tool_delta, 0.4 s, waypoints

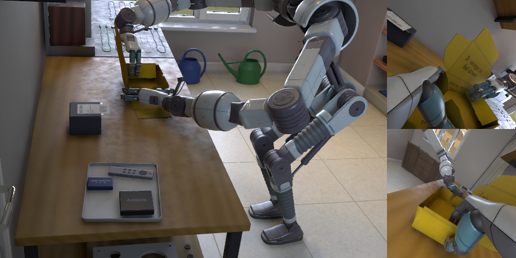R -191 823 2002, 6 97 -22, 25 -23 -94, 42, tips 20 26 153, 30 88 155, 5 90 154. L -114 831 1828, -14 24 96, 99 -4 16, 119, tips 21 42 132, 30 -156 133, 6 -157 134. Base. Camera 1633, 4 48 88, 100 -9 0

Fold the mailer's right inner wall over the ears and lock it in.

R500504494495501499507t501498500i500506500m500502500 L500500501500500500500t500497502i500502502m500500500 B500500500
